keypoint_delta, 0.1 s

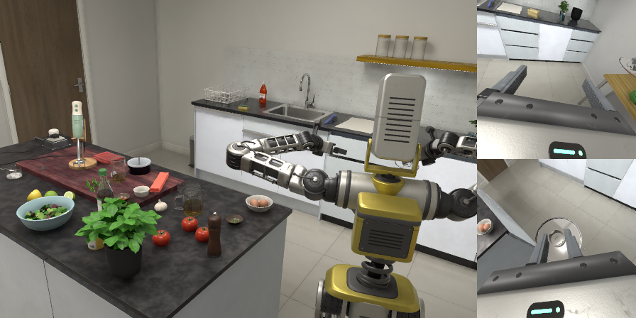R 710 532 1432, -25 62 74, 95 0 32, 31. L 425 527 1546, 72 34 61, 65 0 -76, 110. Base. Camera 831, 1 36 93, 100 -3 0

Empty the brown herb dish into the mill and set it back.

R501500500509499503491500497 L502500500 B549498449
